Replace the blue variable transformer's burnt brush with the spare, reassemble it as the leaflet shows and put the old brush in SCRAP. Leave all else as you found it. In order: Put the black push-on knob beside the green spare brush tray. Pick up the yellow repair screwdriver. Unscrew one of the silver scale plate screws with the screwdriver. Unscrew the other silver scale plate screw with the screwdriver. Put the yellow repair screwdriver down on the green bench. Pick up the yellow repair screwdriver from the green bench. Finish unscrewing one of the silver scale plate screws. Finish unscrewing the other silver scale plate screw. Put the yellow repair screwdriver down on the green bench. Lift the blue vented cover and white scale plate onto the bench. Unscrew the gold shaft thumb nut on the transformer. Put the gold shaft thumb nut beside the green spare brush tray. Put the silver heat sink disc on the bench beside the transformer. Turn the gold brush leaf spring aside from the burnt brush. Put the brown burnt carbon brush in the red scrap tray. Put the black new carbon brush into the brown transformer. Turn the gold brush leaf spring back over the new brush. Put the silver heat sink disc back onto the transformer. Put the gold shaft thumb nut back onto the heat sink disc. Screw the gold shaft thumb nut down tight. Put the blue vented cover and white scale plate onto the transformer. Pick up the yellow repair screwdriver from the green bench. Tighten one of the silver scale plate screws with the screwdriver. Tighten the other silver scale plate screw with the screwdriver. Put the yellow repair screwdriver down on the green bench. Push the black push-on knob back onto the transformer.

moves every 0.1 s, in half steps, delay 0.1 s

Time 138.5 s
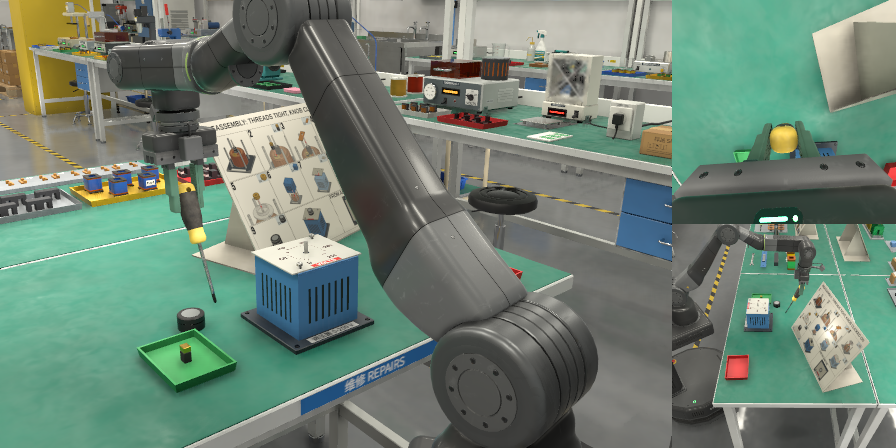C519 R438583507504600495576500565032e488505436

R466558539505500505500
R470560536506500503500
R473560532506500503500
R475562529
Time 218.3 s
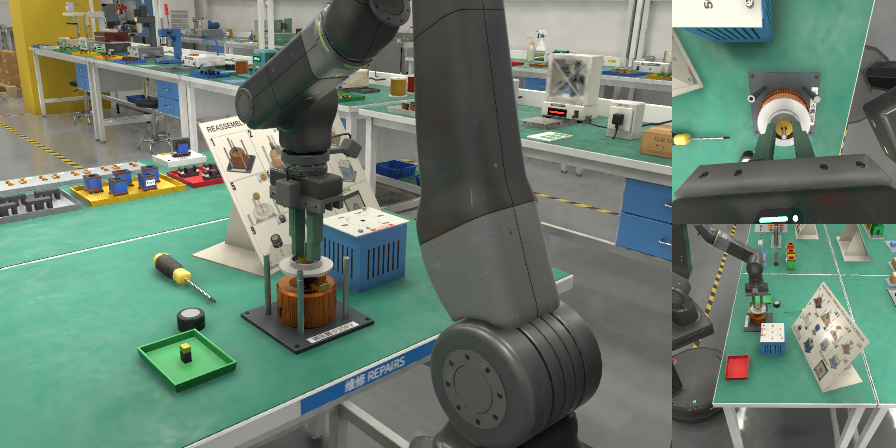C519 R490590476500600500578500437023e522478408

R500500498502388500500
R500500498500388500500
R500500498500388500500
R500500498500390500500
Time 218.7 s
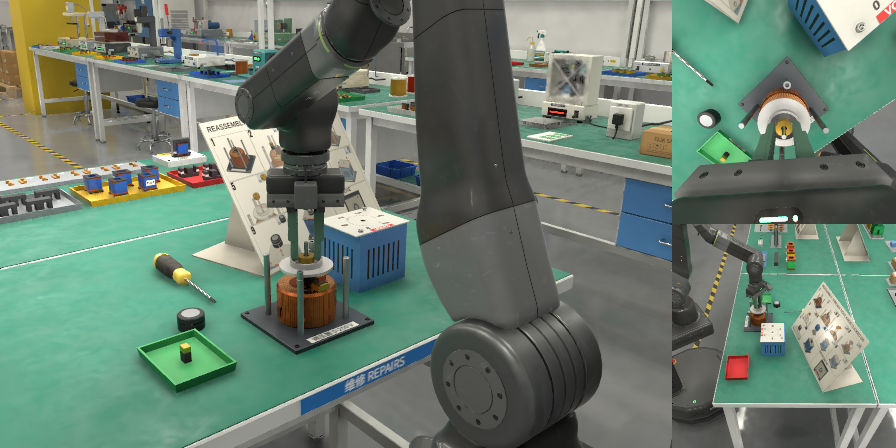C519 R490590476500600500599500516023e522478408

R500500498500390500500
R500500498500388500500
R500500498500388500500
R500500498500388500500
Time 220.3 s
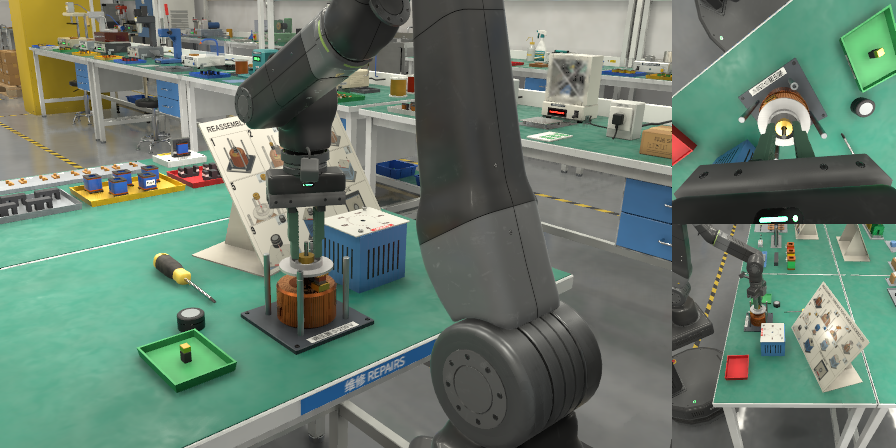C519 R490590476500600500404500473023e522478408

R500500498500478500500
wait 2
R500500498500500500510
R500500498500500500509
hold
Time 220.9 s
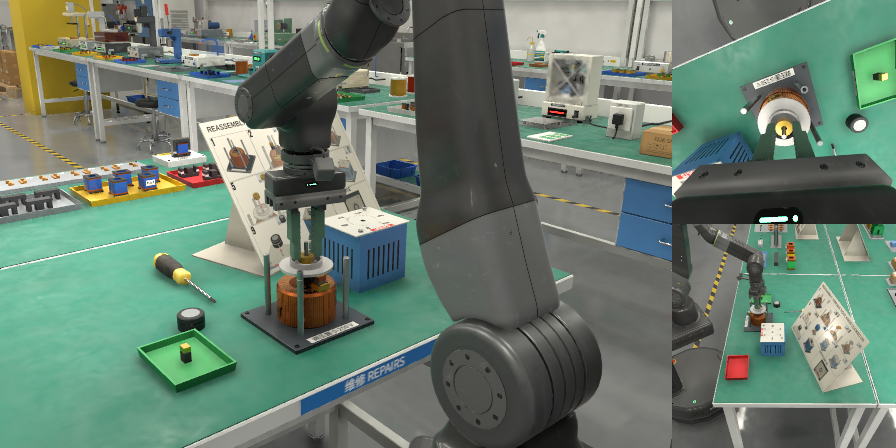C519 R490590476500600500409500458023e522478408

hold
hold
hold
R500498498500504500500
R500498498500524500500
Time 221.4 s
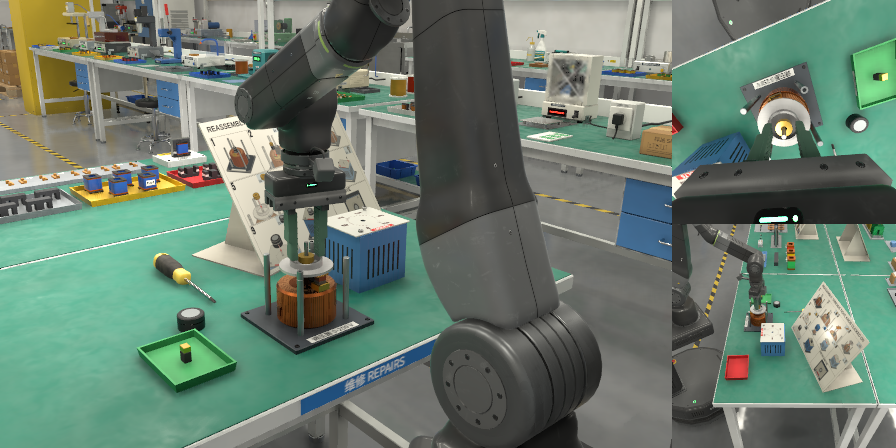C519 R490590476500600500409500458032e522478408

R500500498502548500500
R500500498502576500500
R500498498500598500500
R500498498500610502500
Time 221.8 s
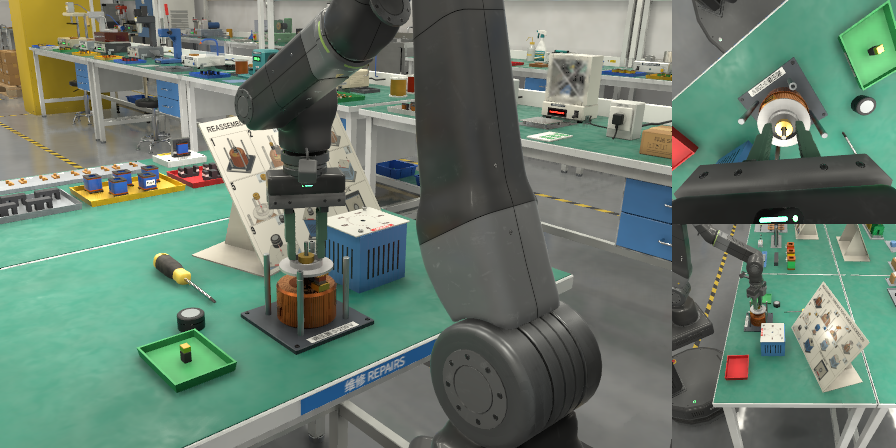C519 R490591476500600500400500491032e522478408

R500500498500612500500
R500500498500612500500
R500500498500610500500
R502498498500610500500
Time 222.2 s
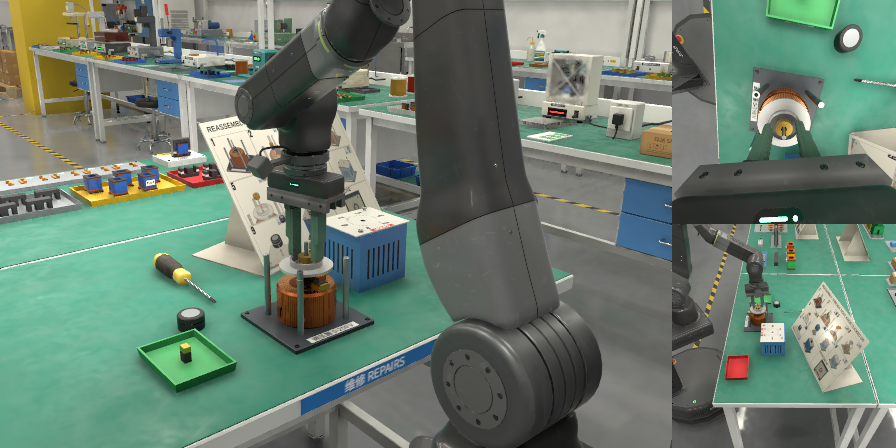C519 R490591476500600500426500567032e522478408

R500498498500612500500
R500500498500612500500
R500500498500612500500
R500500498500612500500
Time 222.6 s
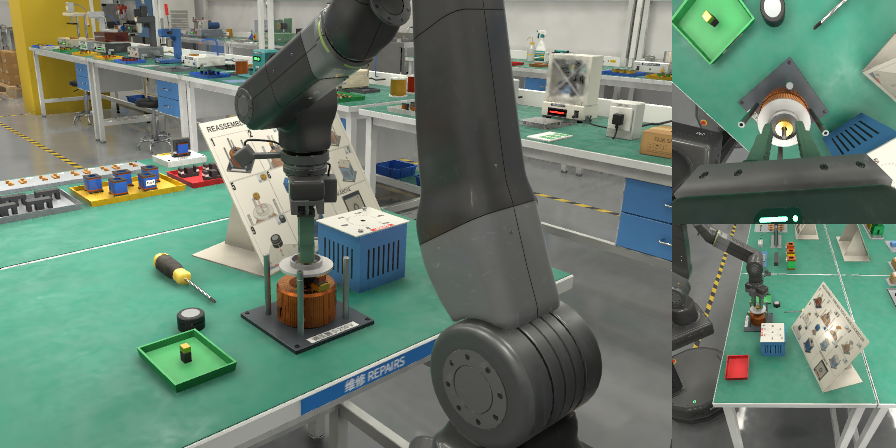C519 R490591476500600500500500600032e522478408

R500498498500610500500
R500498498500610502500
R500498500500612502500
R500500498500612500500
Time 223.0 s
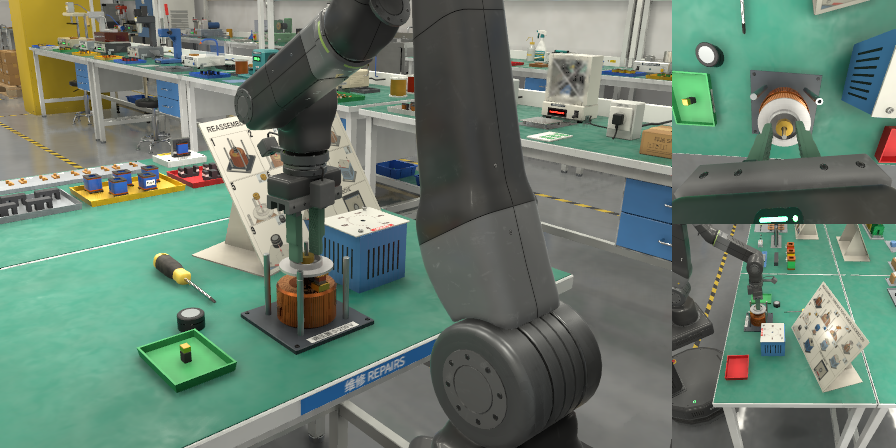C519 R490591476500600500574500568032e522478408

R500500498500612500500
R500500498500610500500
R502498498500610500500
R500500498500612500500
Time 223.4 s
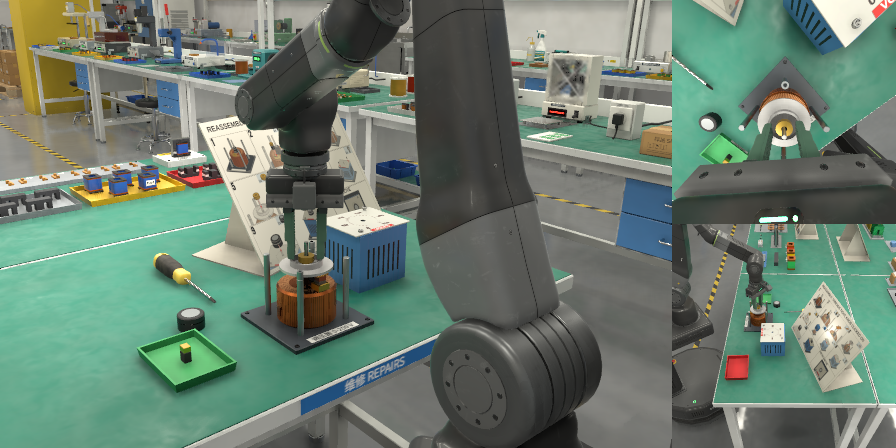C519 R490591476500600500600500491032e522478408

R500500498500612500500
R500500498500612500500
R500498498500612502500
R500498498500610502500
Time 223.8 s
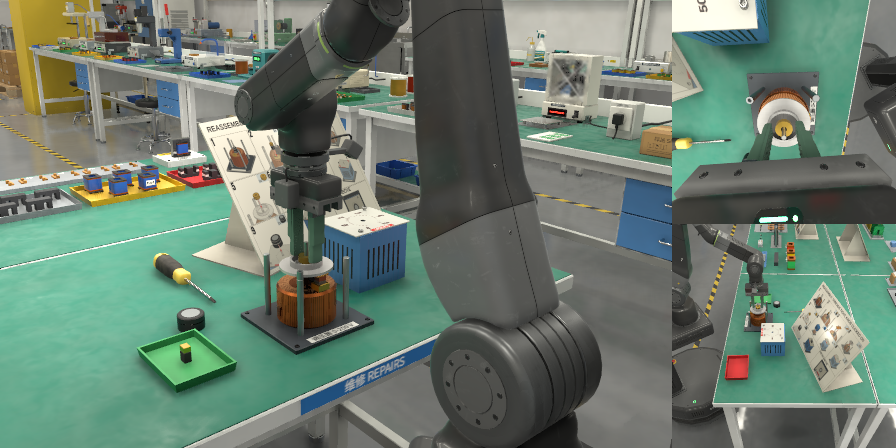C519 R490591476500600500560500420032e522478408

R500498498500610500500
R500500500500612498500
R500500500500608500500
R500498498502588500500
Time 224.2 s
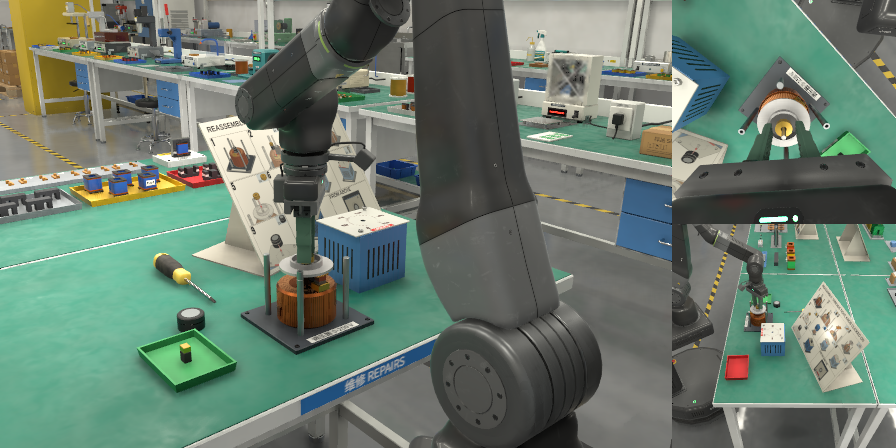C519 R490591476500600500481500402032e522478408

R500498498502564500500
R500500498500534500500
hold
R500498498500502500500
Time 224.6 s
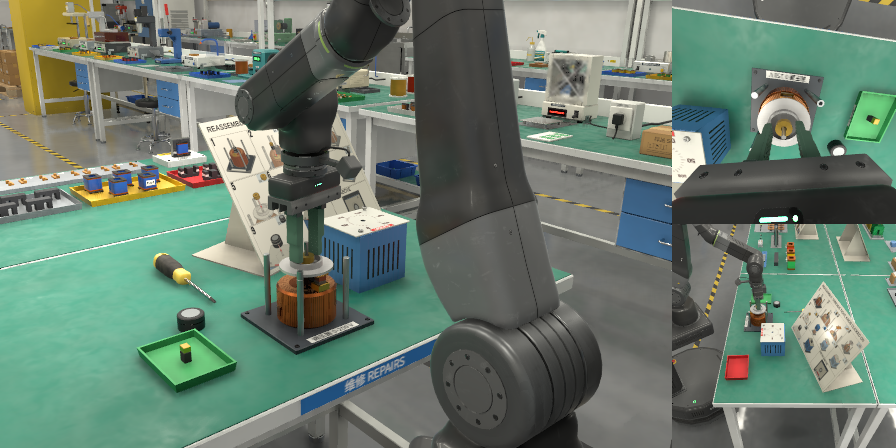C519 R490591476500600500437500422032e522478408

hold
hold
R500500498500498500468
hold
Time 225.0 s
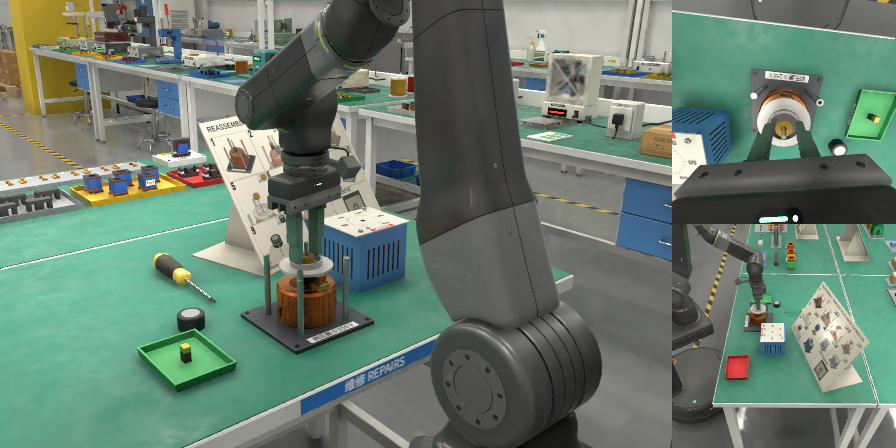C519 R490591476500600500436500423032e522478408

R500498498500500500500
hold
hold
hold
R500498498500496500500
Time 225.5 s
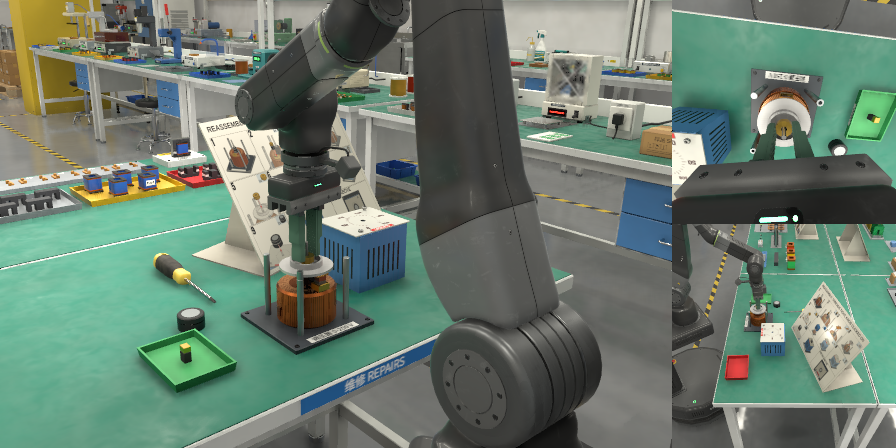C519 R490591476500600500436500423022e522478408

R502498498500476500500
R502498498500452500500
R502498498500424500500
R502498498500402500500
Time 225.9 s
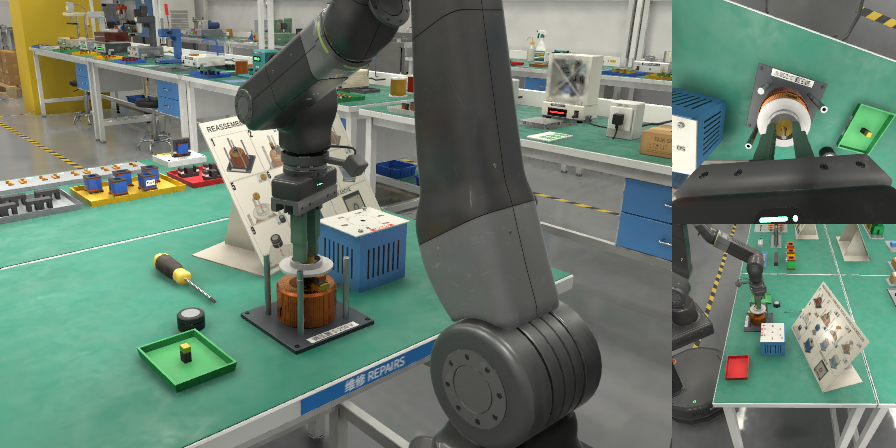C519 R490591476500600500458500409022e522478408

R502498498500390500500
R502498498500388500500
R502498498500388500500
R502498498500388500500
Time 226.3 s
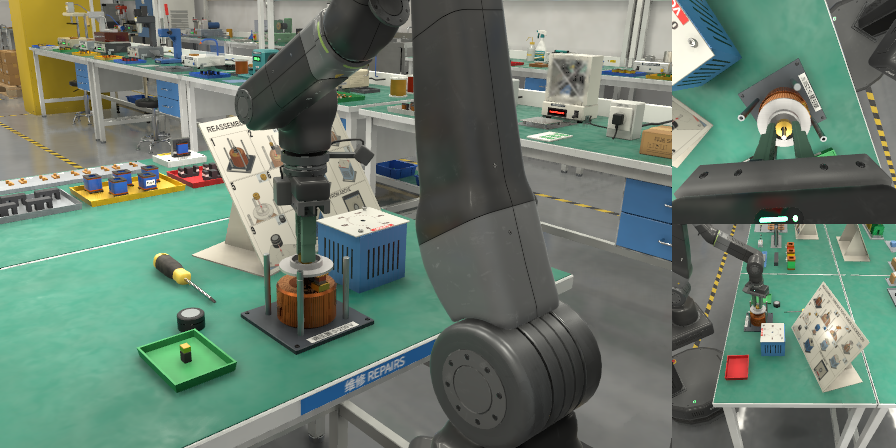C519 R490591476500600500537500407022e522478408

R502498498500388500500
R502498498502390500500
R500498498502390500500
R500498498500388500500
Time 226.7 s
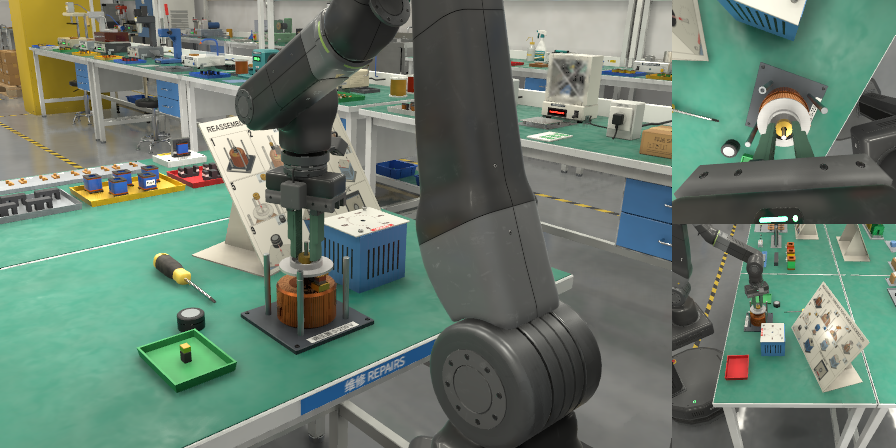C519 R490591476500600500593500464022e522478408

R500498498500388500500
R500498498500388500500
R500498498500388500500
R500498498500388500500
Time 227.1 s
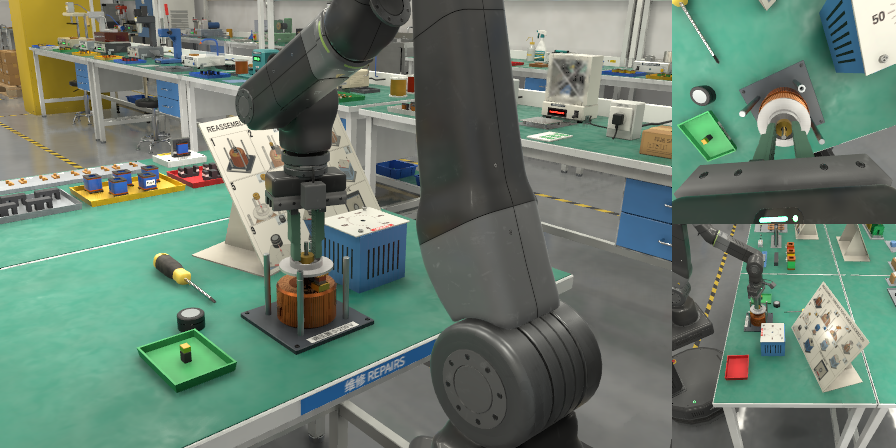C519 R490591476500600500589500545022e522478408

R500498498500388500500
R500498498502390500500
R500498498502390500500
R500498498500388500500
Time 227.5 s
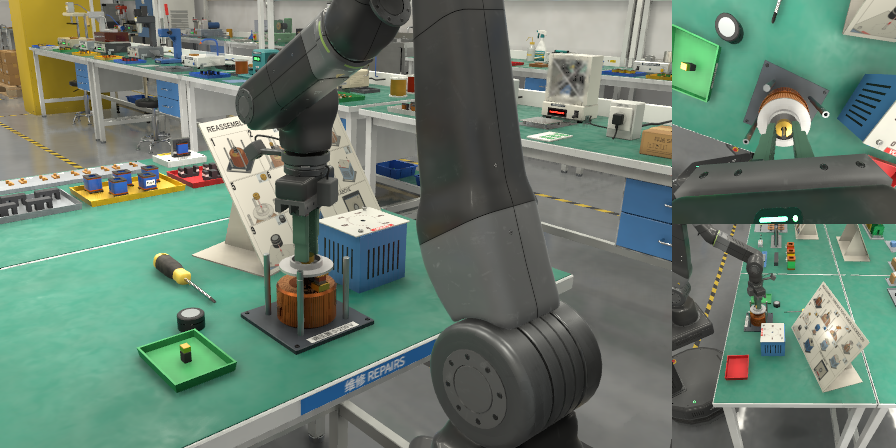C519 R490591476500600500527500596022e522478408

R500498498500388500500
R500498498500388500500
R500498498500388500500
R500498498502388500500
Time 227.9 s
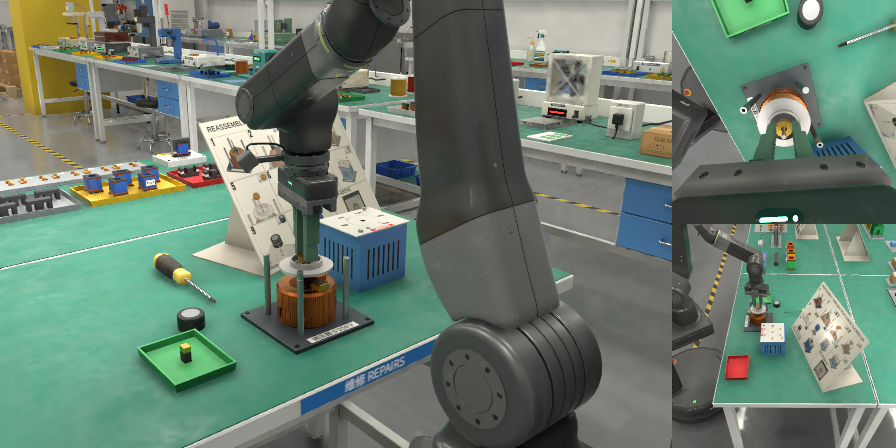C519 R490591476500600500446500584022e522478408

R500498498502390500500
R500498498500390500500
R500498498500388500500
R500498498500392500500
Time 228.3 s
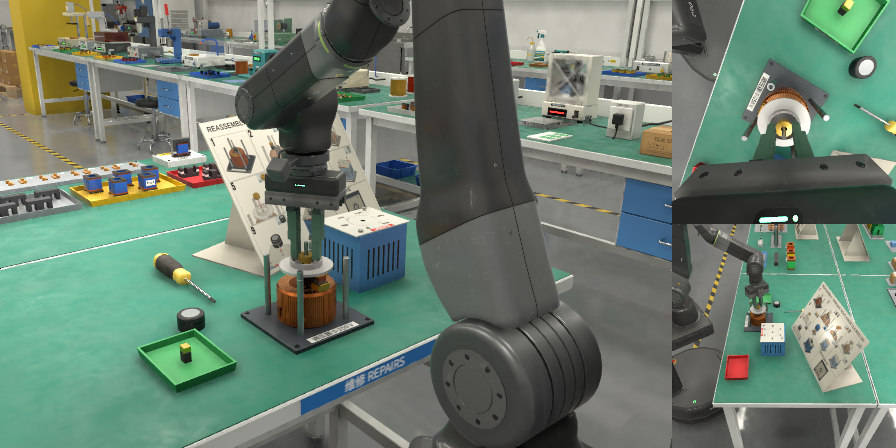C519 R490591476500600500402500518022e522478408

R500498498500412500500
R501498496500436500500
R501498496500464500500
hold
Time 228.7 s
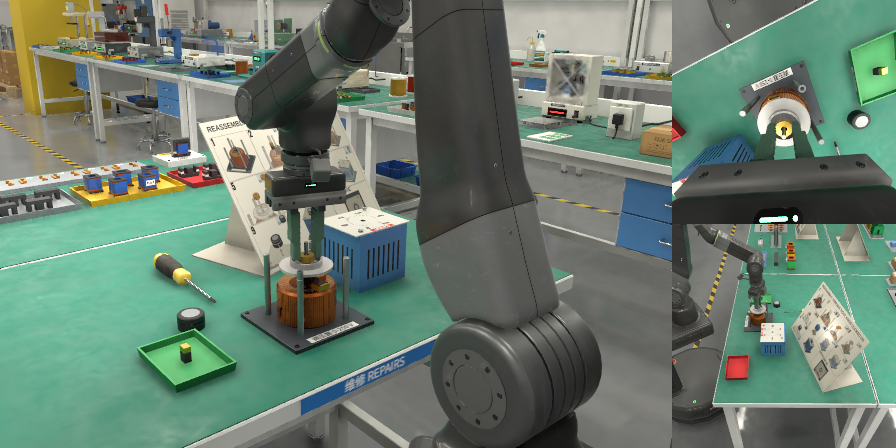C519 R490591476500600500408500460022e522478408

hold
hold
R500498498500502500510
hold
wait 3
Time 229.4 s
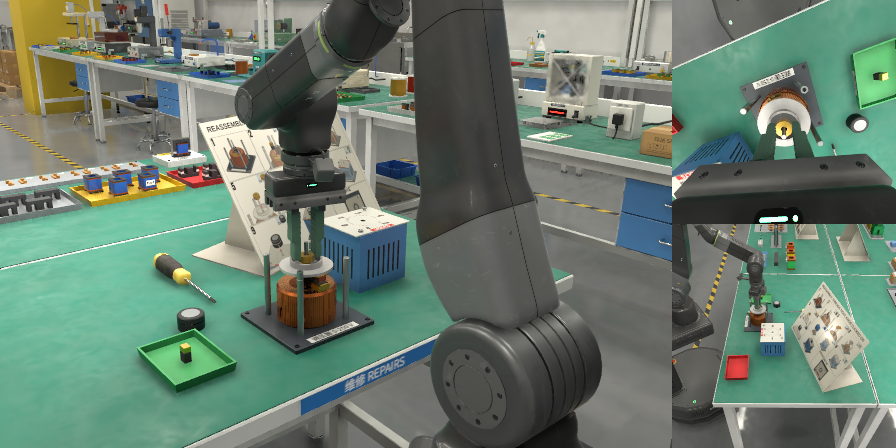C519 R490591476500600500409500458022e522478408

hold
R500500498500512500500
R500500498500534500500
R502500498500562500500
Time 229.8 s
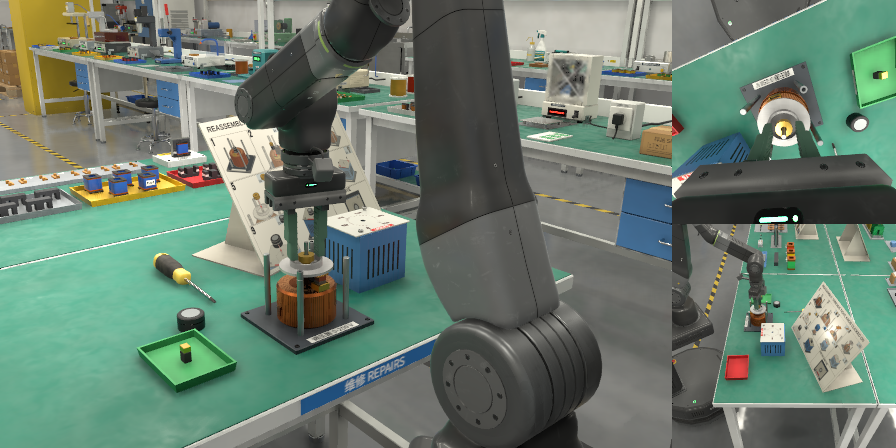C519 R490590476500600500408500462032e522478408

R502498498500590500500
R500498498500606500500
R500498498502610500500
R500500498502612500500
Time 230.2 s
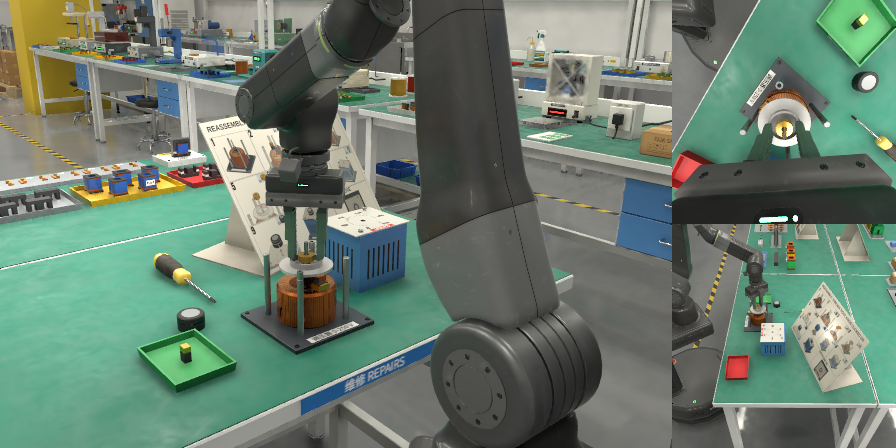C519 R490590476500600500402500522032e522478408

R500500498500612500500
R500500498498610500500
R500498498500610500500
R500498498500612500500
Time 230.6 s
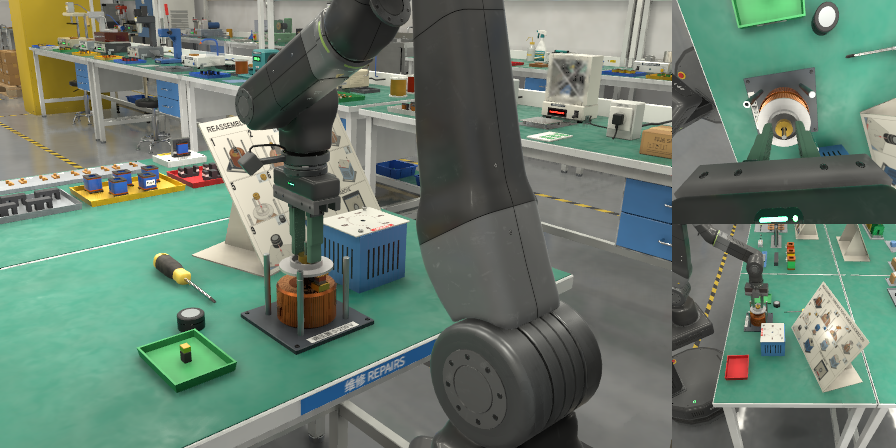C519 R490591476500600500450500587032e522478408

R500500498500612500500
R500500498500612500500
R500500498500612500500
R500498498500610500500
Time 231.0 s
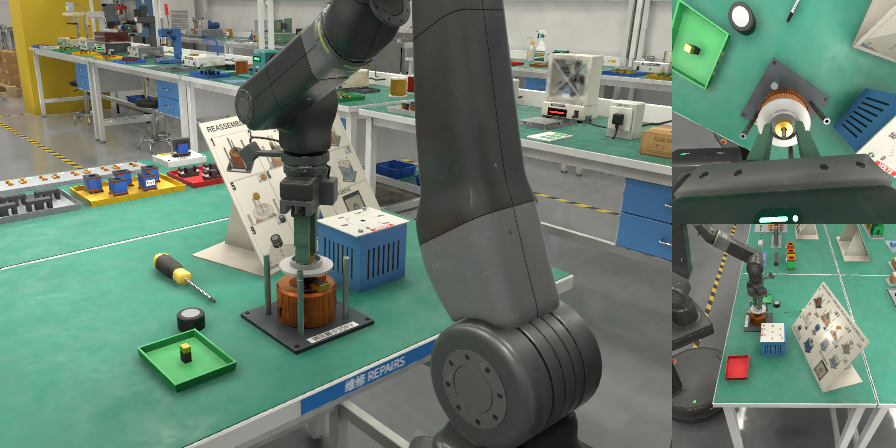C519 R490591476500600500531500595032e522478408

R500498498500610500500
R500498498500612500500
R500500498500612500500
R500500498500612500500
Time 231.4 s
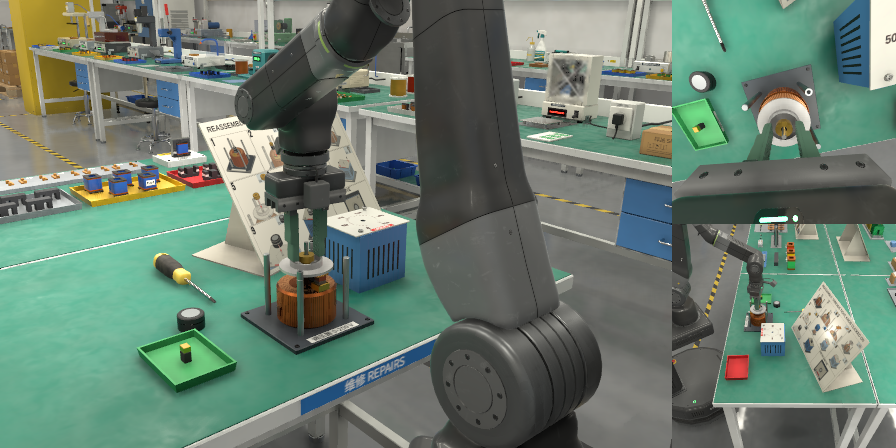C519 R490591476500600500591500541032e522478408

R500500498500610500500
R500498498500610500500
R500498498502612500500
R500500498502612500500
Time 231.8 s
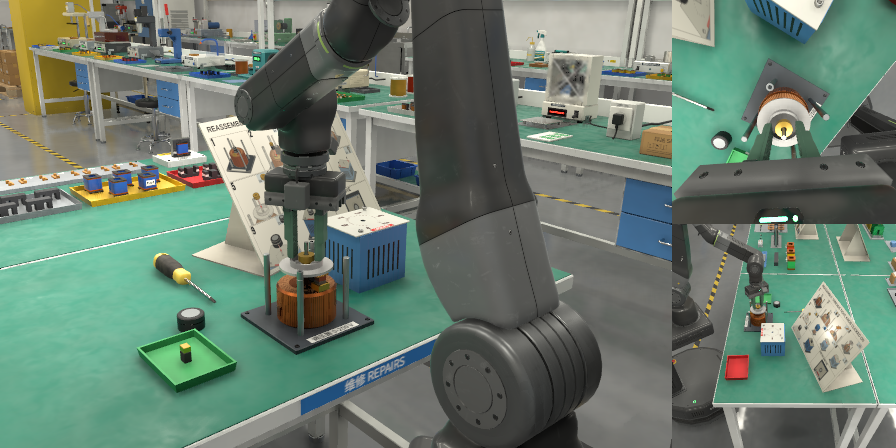C519 R490591475500600500592499461032e522478408

R500500498500612502500
R500500500500612502500
R502498498500610500500
R500498498500610500500
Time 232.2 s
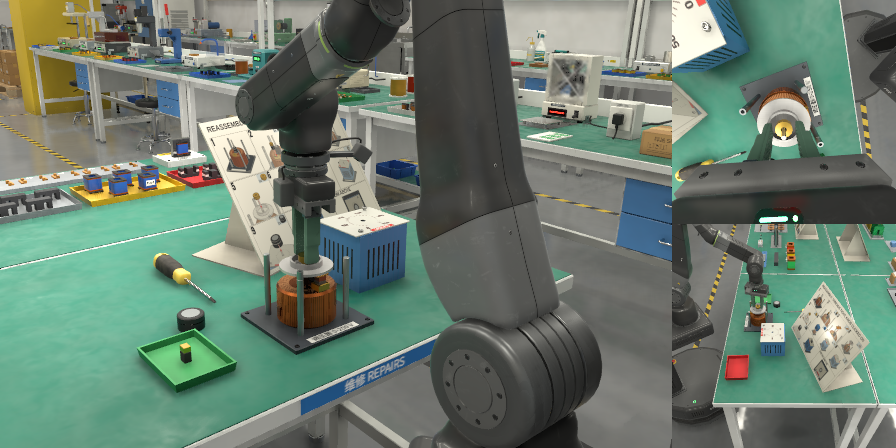C519 R490591476500600500532500405032e522478408

R500498498500612500500
R500500498500600500500
R500500498500576500500
R500498498500548500500
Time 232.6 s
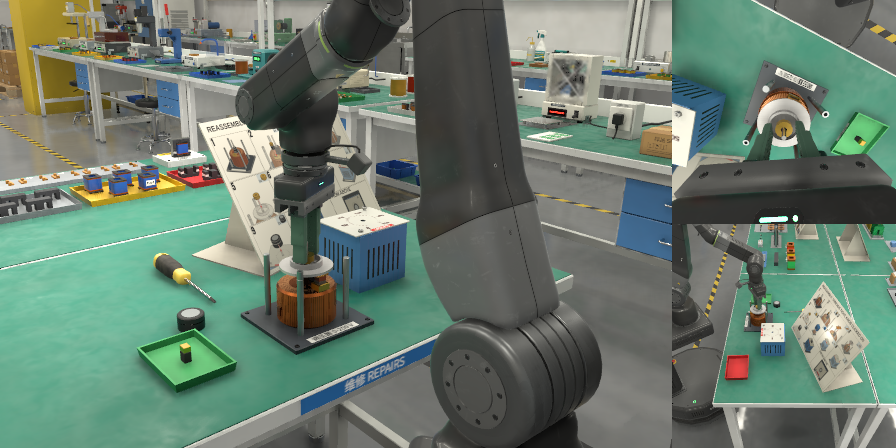C519 R490591476500600500455500411032e522478408

R500498498500522500500
hold
hold
R500500498500498500468
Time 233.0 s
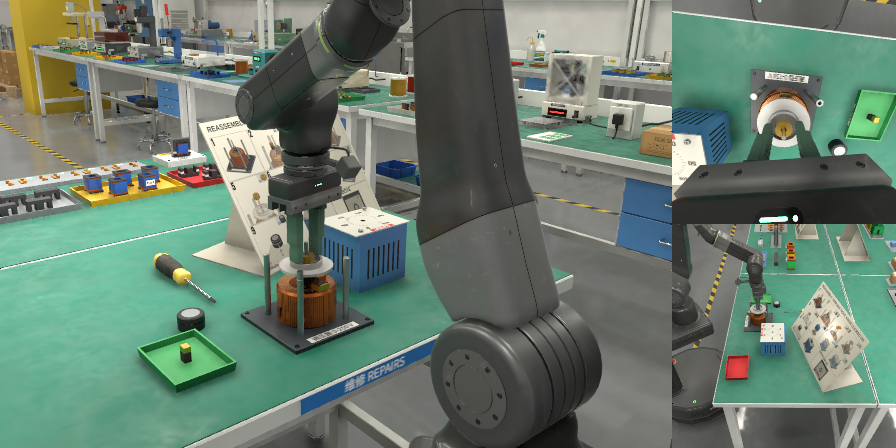C519 R490591475500600500436500423032e522478408

hold
hold
hold
R500498498
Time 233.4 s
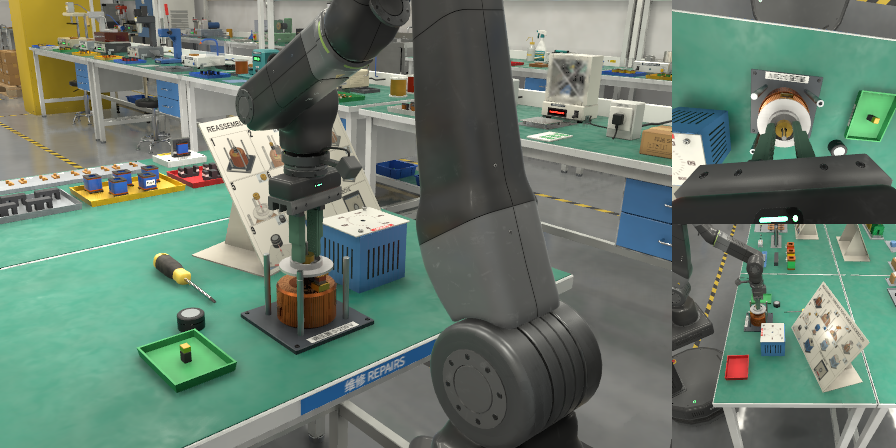C519 R490591476500600500437500423024e522478408

hold
R500498498502496500500
R500498498502478500500
R500498498500452500500
R500498498500422498500
R500498498502402498500
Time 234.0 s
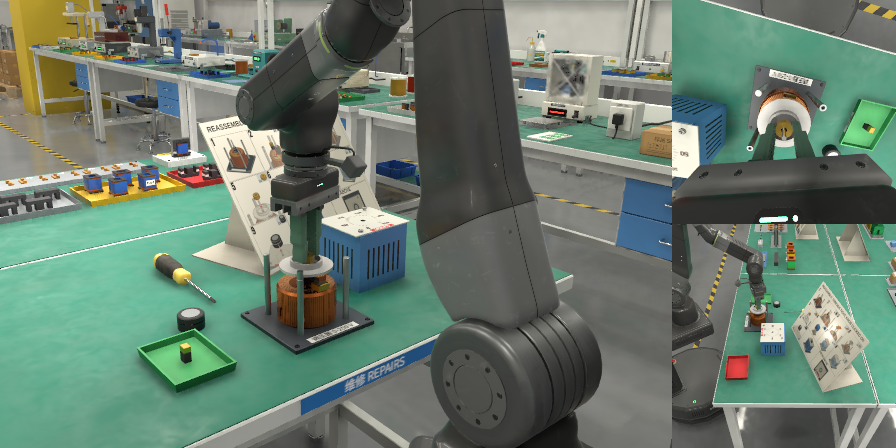C519 R490591476500600500451500413024e522478408

R500498498500392500500
R500498498500388500500
R500498498500388500500
R500498498500388500500
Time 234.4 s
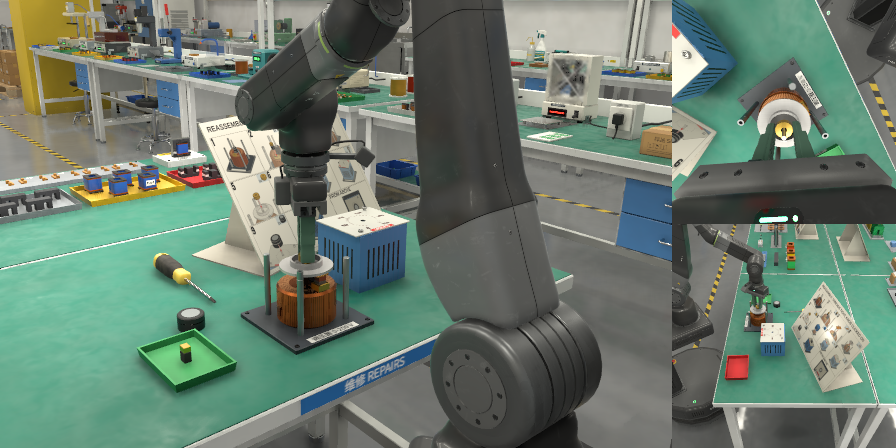C519 R490591476500600500527500404024e522478408

R500498498500390500500
R500498498500390500500
R500498498500388500500
R500498498500388500500
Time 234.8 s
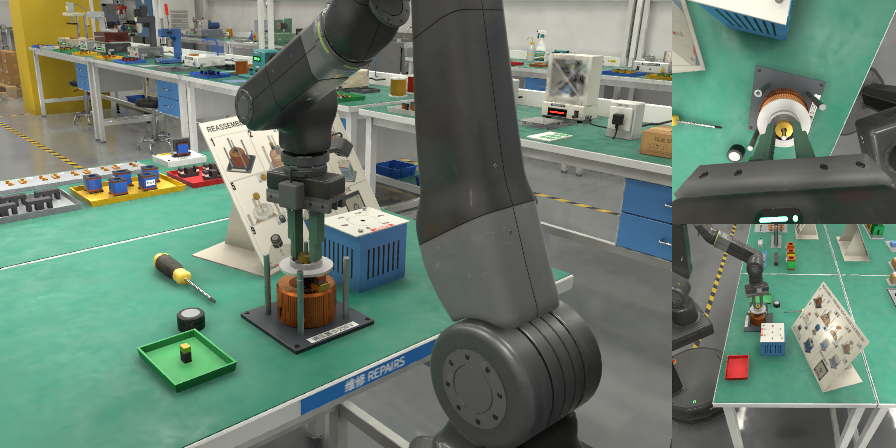C519 R490591476500600500589500455024e522478408

R500498498500388500500
R500498498500388500500
R500498498500388500500
R500498498500390500500
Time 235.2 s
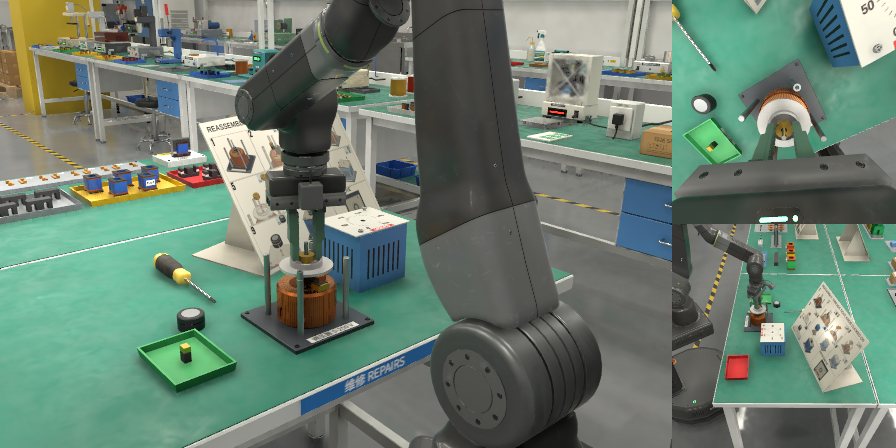C519 R490591476500600500593500536024e522478408

R500498498500390500500
R500498498500388500500
R500498498500388500500
R500498498500388500500
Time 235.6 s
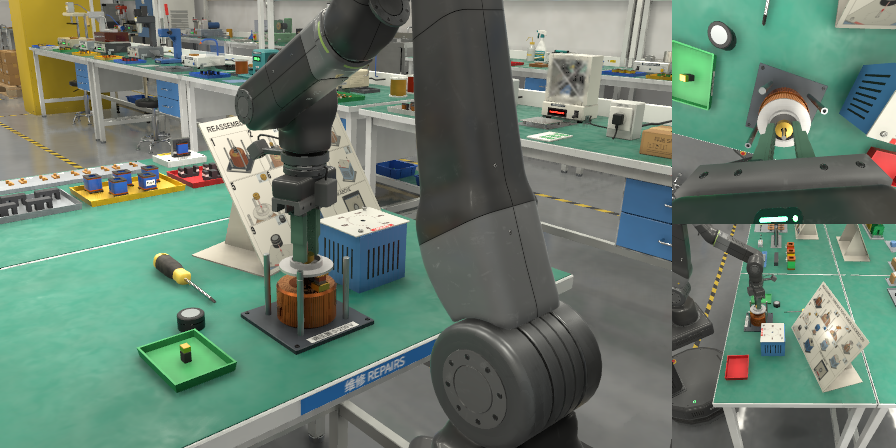C519 R490591476500600500537500593024e522478408

R500498498500388500500
R500498498500388500500
R500498498500390500500
R500498498500390500500
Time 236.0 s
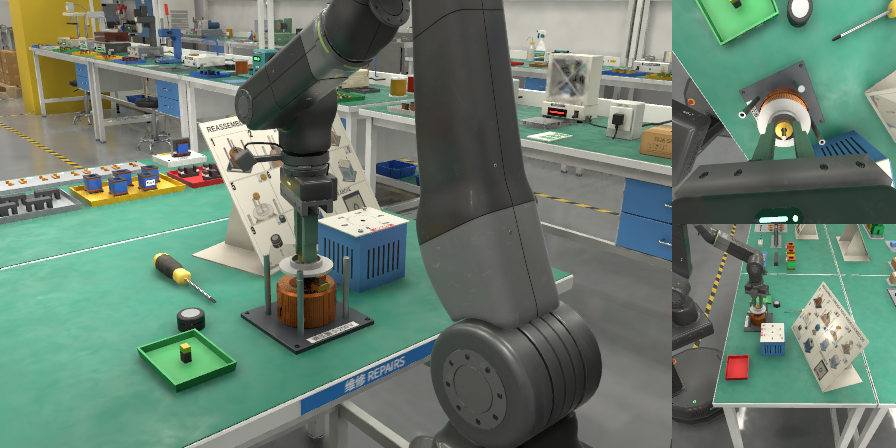C519 R490591476500600500455500590024e522478408

R500498498500388500500
R500498498500388500500
R500498498500388500500
R500498498500392500500
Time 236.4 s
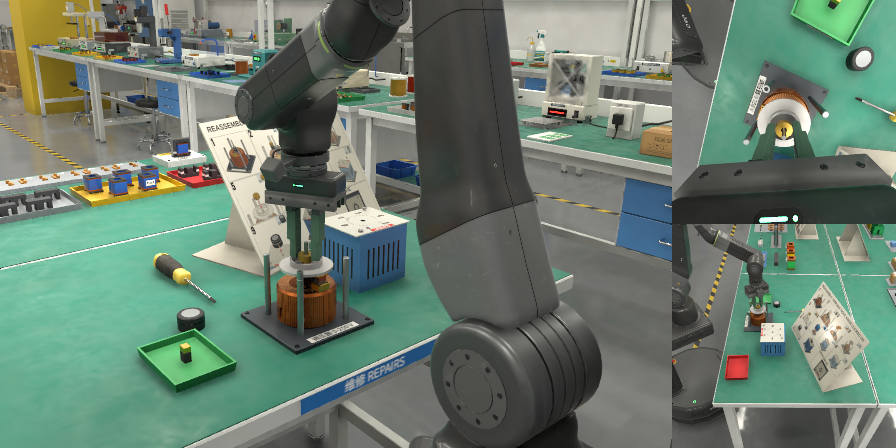C519 R490591476500600500404500528024e522478408

R500498498500412500500
R500498498500436500500
R500498498500466500500
R500498498500488500500
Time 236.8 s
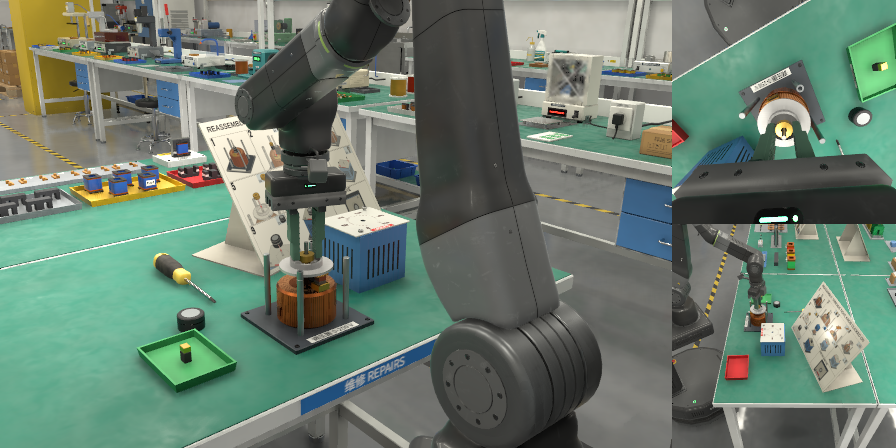C519 R490591476500600500407500463024e522478408

hold
hold
R500498498500500500510
R500498498500500500508
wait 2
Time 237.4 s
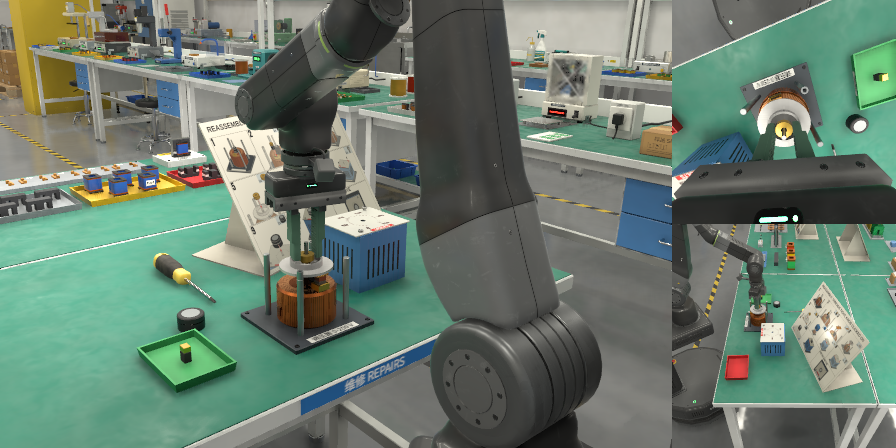C519 R490591476500600500409500458024e522478408

hold
hold
R500500498502504500500
R500500498502524500500
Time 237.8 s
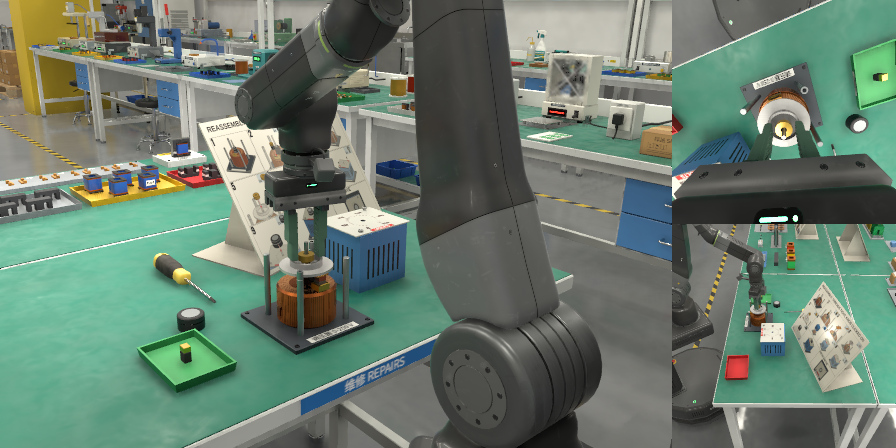C519 R490591476500600500409500458032e522478408

R500498498500548500500
R500498500500580500500
R502500500500606500500
R502500498500618500500
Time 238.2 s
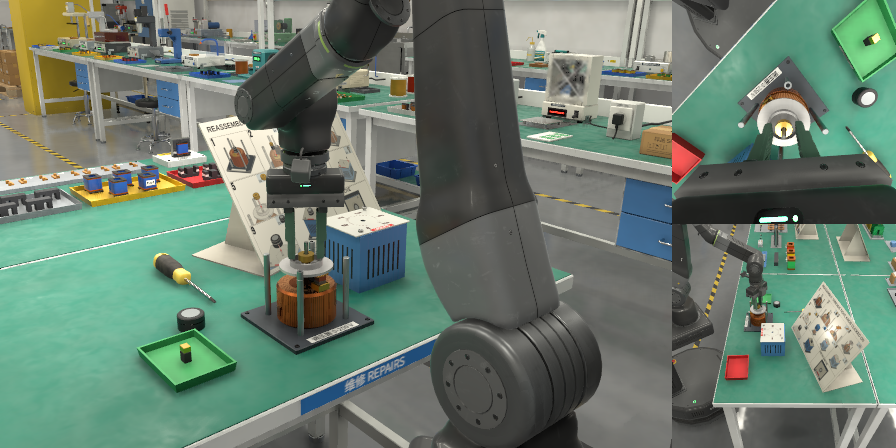C519 R490591476500600500400500503032e522478408

R500498498500620500500
R500498498500620500500
R500500498500618500500
R500500498500618500500
